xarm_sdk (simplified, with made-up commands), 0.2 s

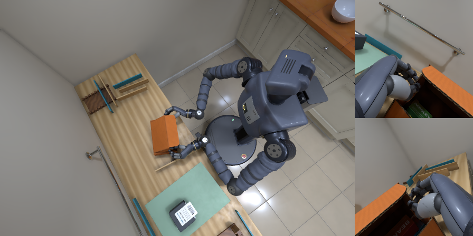R 575 -128 918, 91 33 -25, 39 -88 27, 0, tips 16 41 122, 21 58 125, 4 54 123, -12 53 121, -27 55 109. L 580 91 917, 89 -37 -25, -44 -86 -27, 1, tips 16 -40 123, 20 -57 125, 5 -56 123, -12 -58 121, -28 -55 109. Base. Camera 512 248 1995, -1 -31 -95, -98 18 -5
right.set_servo_cartesian([575.1, -128.1, 917.6, 132.5, -68.6, 69.3])
right.set_gripper_position(3)
right.move_thumb(16.1, 40.5, 122.4)
right.move_index(21.2, 57.9, 124.8)
right.move_middle(4.3, 53.9, 123.3)
right.move_ring(-12.2, 52.6, 121.0)
right.move_little(-27.1, 55.1, 109.4)
left.set_servo_cartesian([579.9, 90.6, 917.3, -132.6, -68.4, -72.2])
left.set_gripper_position(11)
left.move_thumb(16.2, -39.9, 122.7)
left.move_index(20.4, -56.7, 124.7)
left.move_middle(4.7, -55.7, 123.5)
left.move_ring(-11.9, -57.5, 120.9)
left.move_little(-27.6, -55.1, 109.5)
base.move(0.0, 0.0, 0.0)

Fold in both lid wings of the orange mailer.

right.set_servo_cartesian([575.5, -127.7, 914.6, 133.7, -68.1, 68.4])
right.set_gripper_position(0)
right.move_thumb(16.1, 43.5, 121.4)
right.move_index(21.2, 55.9, 123.8)
right.move_middle(4.4, 54.0, 123.0)
right.move_ring(-12.2, 52.5, 121.0)
right.move_little(-27.2, 55.0, 109.4)
left.set_servo_cartesian([580.9, 90.9, 914.3, -133.7, -67.8, -71.4])
left.set_gripper_position(0)
left.move_thumb(17.2, -63.9, 111.7)
left.move_index(20.4, -42.7, 119.7)
left.move_middle(4.7, -51.7, 122.5)
left.move_ring(-11.9, -55.6, 119.9)
left.move_little(-27.5, -55.4, 109.5)
base.move(-0.2, 0.0, 0.0)
